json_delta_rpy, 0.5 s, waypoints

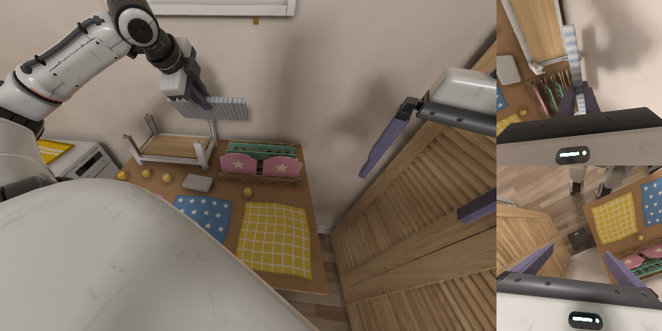R 431 -61 253, 0 1 -100, 0 100 1, 128. L 451 465 245, 58 17 -80, 69 43 59, 19. Base. Head 38 45. Camera 134 50 476, 55 43 -71, 62 -79 0

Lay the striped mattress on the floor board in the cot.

{"right": {"position": {"x": 0.0, "y": -0.1, "z": 0.0}, "rotation": {"roll": -0.1, "pitch": -0.1, "yaw": 0.0}}, "left": {"position": {"x": -101.3, "y": 128.8, "z": -50.2}, "rotation": {"roll": 16.6, "pitch": -25.0, "yaw": -3.1}, "grip": 0.00}}
